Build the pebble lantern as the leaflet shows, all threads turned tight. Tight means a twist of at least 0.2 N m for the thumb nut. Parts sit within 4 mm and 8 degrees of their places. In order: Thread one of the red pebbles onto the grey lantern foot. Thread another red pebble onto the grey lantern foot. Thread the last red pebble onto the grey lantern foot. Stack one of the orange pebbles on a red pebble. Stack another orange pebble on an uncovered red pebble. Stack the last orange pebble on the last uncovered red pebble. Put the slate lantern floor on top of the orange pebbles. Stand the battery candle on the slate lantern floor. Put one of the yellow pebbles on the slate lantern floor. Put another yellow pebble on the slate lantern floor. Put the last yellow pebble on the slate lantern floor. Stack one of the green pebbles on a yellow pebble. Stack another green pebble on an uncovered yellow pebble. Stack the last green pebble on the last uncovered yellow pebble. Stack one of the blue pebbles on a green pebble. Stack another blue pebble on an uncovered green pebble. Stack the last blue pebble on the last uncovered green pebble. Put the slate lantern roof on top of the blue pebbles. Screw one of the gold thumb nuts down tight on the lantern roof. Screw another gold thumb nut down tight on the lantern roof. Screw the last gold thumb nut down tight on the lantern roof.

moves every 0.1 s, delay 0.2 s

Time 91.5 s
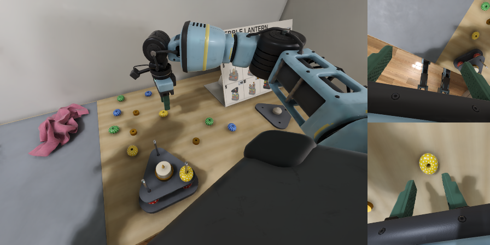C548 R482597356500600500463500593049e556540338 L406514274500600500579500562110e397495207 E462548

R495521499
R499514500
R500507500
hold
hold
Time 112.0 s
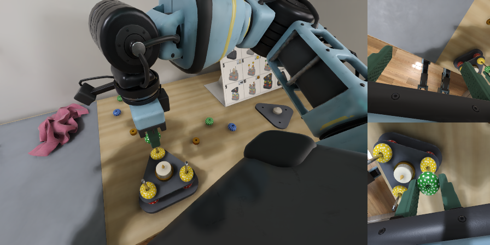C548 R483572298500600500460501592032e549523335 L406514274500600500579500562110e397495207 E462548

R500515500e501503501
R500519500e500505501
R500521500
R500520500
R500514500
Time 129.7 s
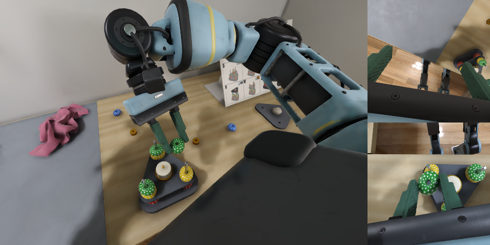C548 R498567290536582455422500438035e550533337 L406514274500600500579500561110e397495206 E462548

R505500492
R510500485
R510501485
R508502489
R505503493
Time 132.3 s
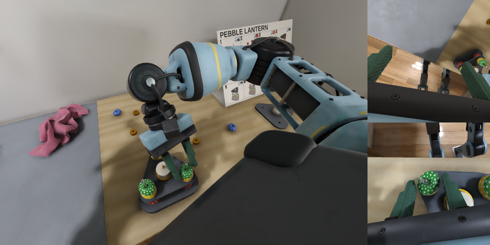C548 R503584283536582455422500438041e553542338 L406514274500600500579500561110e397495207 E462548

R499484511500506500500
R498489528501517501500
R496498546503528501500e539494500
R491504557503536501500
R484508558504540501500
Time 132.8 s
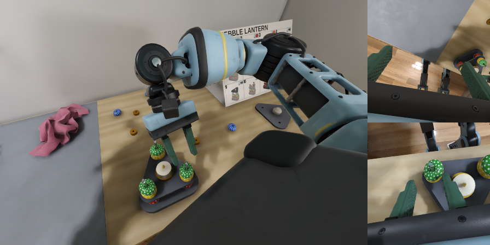C548 R501579296523583449409500459041e564539338 L406514274500600500579500561110e397495207 E462548

R476510556504543500500
R470510552505544500500e512498498
R465510547505544499500
R462509544505543499500
R460511542504543498500
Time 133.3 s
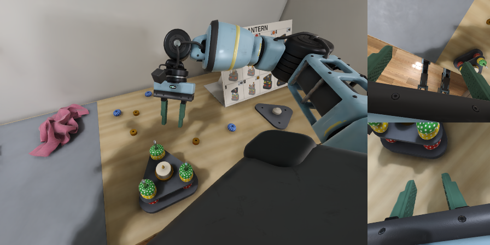C548 R488585325482587454407501538041e573540337 L406515274500600500579500561110e397496206 E462548

R459510542504544498500
R456509539503544497500e476493502
R453509536503544497500e465491502
R448508531503543497500e455492500
R443508526502543497500e444492496
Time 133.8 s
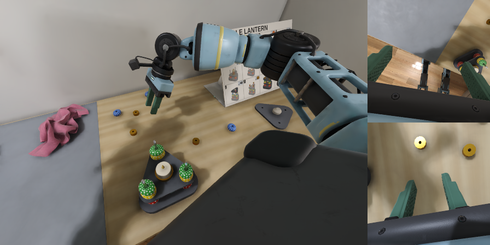C548 R465589348460590484465502594041e562538338 L406514274500600500579500562110e397495207 E462548

R444507518502538497500e440493491
R448506512502533498500e441495487
R460505506501525498500e452498486
R472503503500516499500e465499488
R486501500501508500500
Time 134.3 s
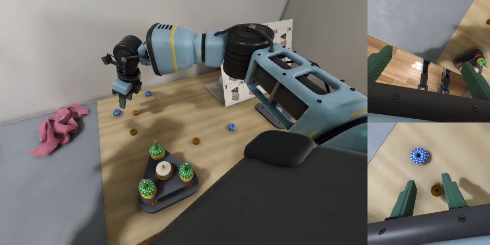C548 R439593358464593511531501595041e533535333 L406514274500600500579500562110e397495207 E462548

R495500499
hold
hold
hold
hold
R500501499
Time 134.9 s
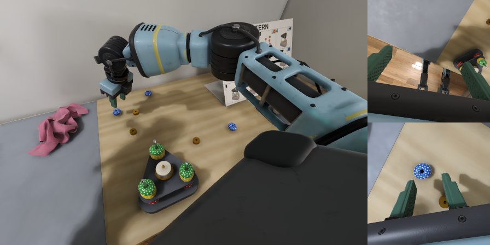C548 R435593358465593514538500593041e528534332 L407514274500600500579500561110e398495207 E462548

hold
hold
hold
R494508499499496500509
R489516498499493500500
R487522498500492500500
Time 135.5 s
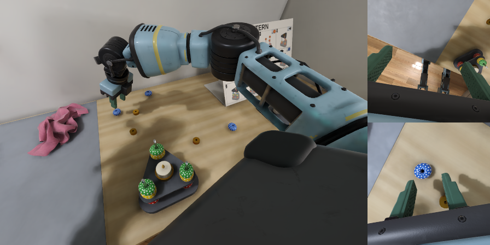C548 R435593358465593514537500593042e528534332 L407514274500600500579500561110e397495207 E462548

R488523498500492500500
R492520498500495500500
R497514499
R500508500
hold
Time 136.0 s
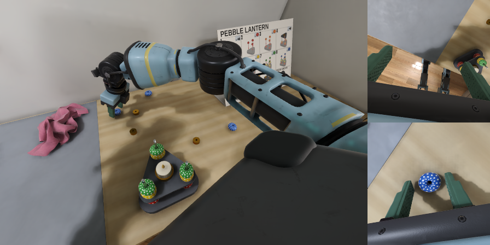C548 R429605357464593509525500597050e521543329 L407514274500600500579500562110e398495207 E462548

hold
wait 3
R501499501
hold
hold
hold
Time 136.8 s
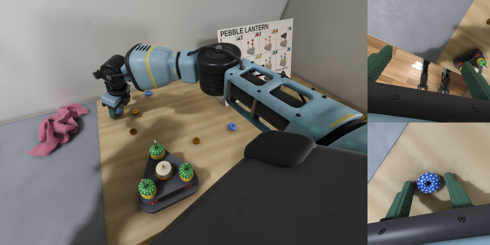C548 R429605357464593509525500597050e522543329 L407514274500600500579500562110e397495207 E462548

R500500500500500500460
R500500500500500500460
R500500500500500500460
R500500500500500500490
R501495499500499500490
R502485497500498500490
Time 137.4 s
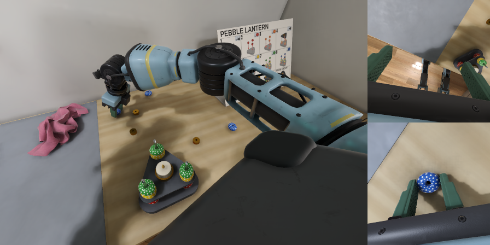C548 R429605357464593509525500597036e522543329 L407514274500600500579500562110e397495207 E462548

R508478488500495500500
R518476474500489500500
R527476464500484500500
R530477460499482500500
R529476459499481499500e532484507
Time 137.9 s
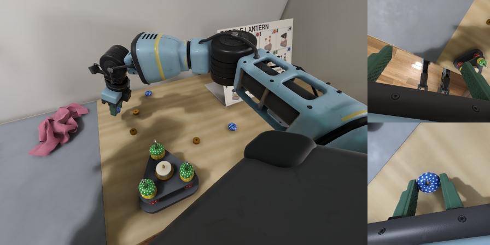C548 R437594347463593504510500600035e533536334 L407514274500600500579500562110e397495207 E462548

R529474459499481499500e529484505 Le499498499
R528473460499482500500e527487505
R530474460499482499500e526490503
R528468460499482500500e523487501
R528470459499482500500e520488500
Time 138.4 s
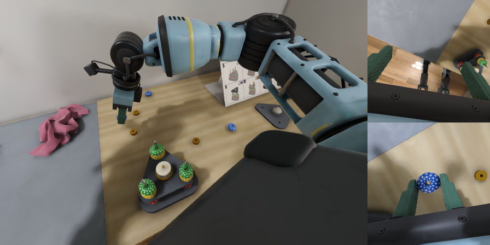C549 R453581325464593491476500597035e549529337 L406515274500600500579500561110e397495206 E462548

R529472459500482499500e518487499
R529473459500481499500e516489499
R530480458499481499500e515492499
R531486456499480500500
R532492456499480500500
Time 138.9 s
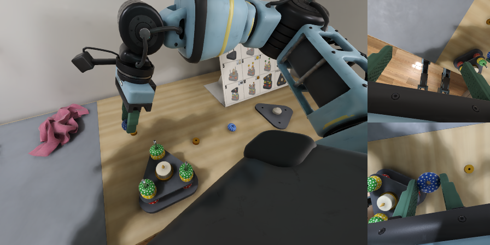C548 R469567302469593479444500583035e559523336 L406514274500600500579500562110e397495207 E462548

R531500457499481500500
R526506464499484499500e504500500
R518507474499488499500
R510505485499492500500
R504502494
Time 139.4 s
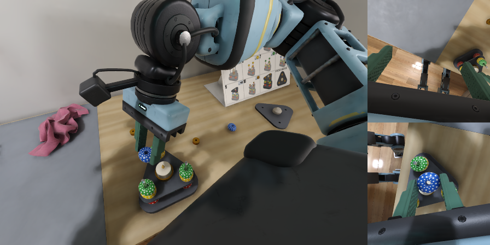C548 R484567282477593471421500562035e562523336 L406514274500600500579500561110e397495207 E462548

R501500499
hold
hold
R495500493
R490501486
R489502486501501500500
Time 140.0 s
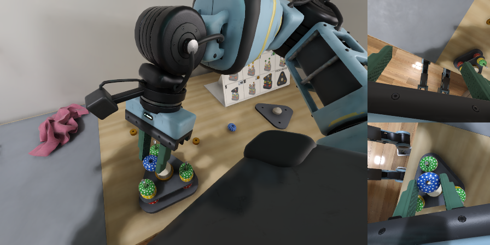C548 R485567280478593469419501559035e561523336 L406514274500600500579500562110e397495207 E462548

R492502489
R495503493
R497505496
R499508498
R500509500
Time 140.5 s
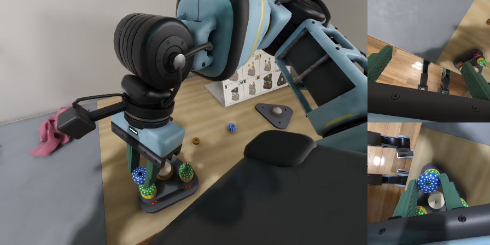C548 R480569274478593470420500560035e554522336 L406514274500600500579500562110e397495207 E462548

R500509501
R500511500
R500515500
R501518500e500505501
R501514500e499504500
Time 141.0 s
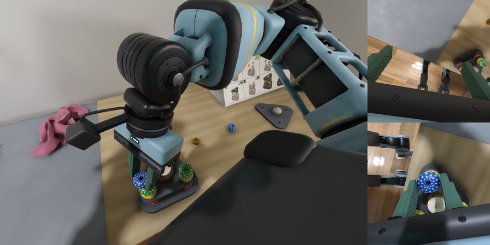C548 R480573274478593470420500560035e554524336 L406514274500600500579500561110e397495207 E462548

R500508500
R500504500
hold
hold
R500501500500500500513
